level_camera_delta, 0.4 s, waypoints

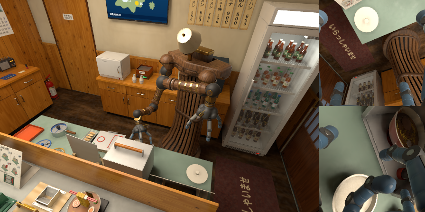R -126 1208 1030, 17 67 -72, -97 -1 -23, 183, tips 0 -90 179, 32 0 179, 0 113 178, 26 0 113. L 319 777 826, 0 100 1, -100 0 -5, 195, tips 0 110 179, 110 0 179, 0 -110 179, -110 0 179. Base. Camera 1319, 2 60 80, 100 -3 0

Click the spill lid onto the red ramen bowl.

R501499500500499500484t500500500i509500500m500481505r495500514 L500500499 B500500500
